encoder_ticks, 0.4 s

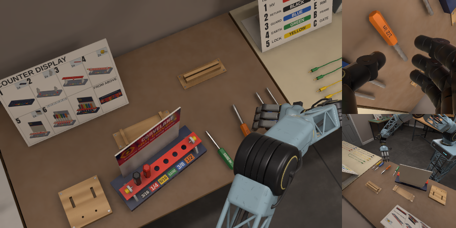R joints 0 60 -27 79 -117 -74 34, 829 -63 921, 3 60 -80, -7 80 60, 39, tips 0 -32 176, 30 30 178, 0 30 179, -30 30 178. Torso joints 559. Base. Camera 207 113 2275, 38 11 -92, 30 -95 1
2052,2728,1737,2945,712,1202,2437,39,0,-32,176,30,30,178,0,30,179,-30,30,178,559,0,0,2048

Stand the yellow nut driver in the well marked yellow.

2025,2805,1667,2754,589,1253,2320,39,0,-33,176,30,30,178,0,30,178,-30,30,178,559,0,0,2048
